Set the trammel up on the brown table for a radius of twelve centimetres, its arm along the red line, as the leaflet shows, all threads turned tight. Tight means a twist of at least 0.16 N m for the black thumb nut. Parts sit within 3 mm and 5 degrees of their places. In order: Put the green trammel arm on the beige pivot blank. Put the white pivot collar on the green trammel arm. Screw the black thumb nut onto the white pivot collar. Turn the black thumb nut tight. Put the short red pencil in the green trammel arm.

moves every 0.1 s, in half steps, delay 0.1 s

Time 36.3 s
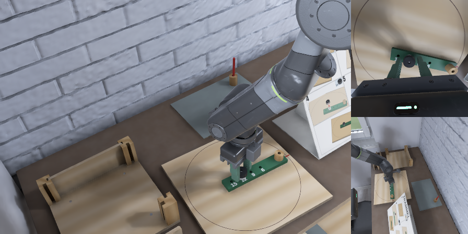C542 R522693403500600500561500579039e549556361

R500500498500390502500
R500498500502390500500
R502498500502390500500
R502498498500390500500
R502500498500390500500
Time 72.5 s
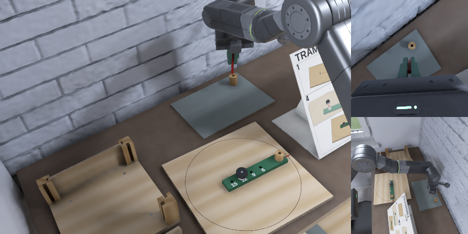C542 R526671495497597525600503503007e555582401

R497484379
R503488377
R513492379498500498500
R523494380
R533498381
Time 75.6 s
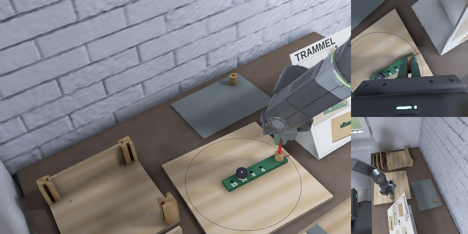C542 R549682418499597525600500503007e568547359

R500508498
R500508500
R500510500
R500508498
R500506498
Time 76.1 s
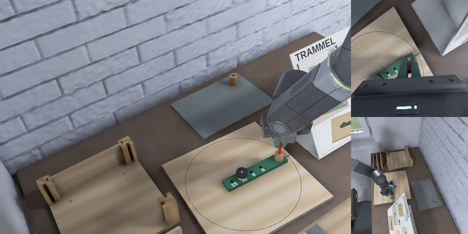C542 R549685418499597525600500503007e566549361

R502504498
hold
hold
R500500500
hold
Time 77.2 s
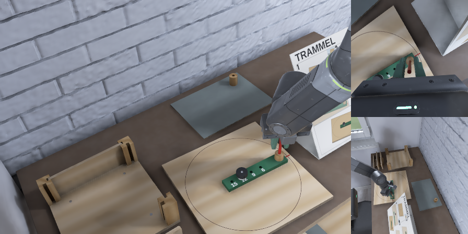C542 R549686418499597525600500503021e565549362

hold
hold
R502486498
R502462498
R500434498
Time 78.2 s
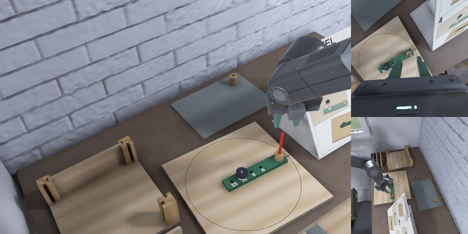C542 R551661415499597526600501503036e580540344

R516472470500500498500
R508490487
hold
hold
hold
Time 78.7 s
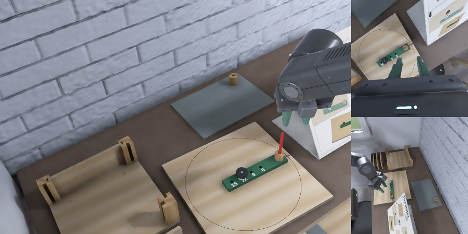C542 R554656410499597526600500503036e587538335

hold
hold
R500500502
hold
hold
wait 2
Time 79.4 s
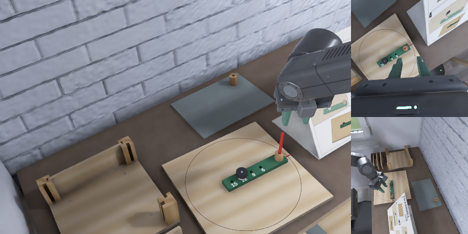C542 R554656410500597526600500503036e587538335

hold
hold
hold
hold
hold
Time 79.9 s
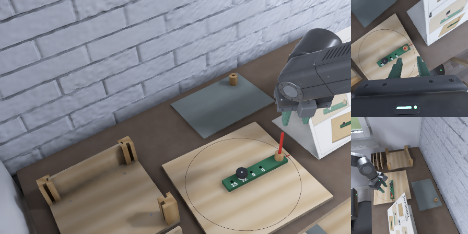C542 R554656410500597526600500503036e587538335

done
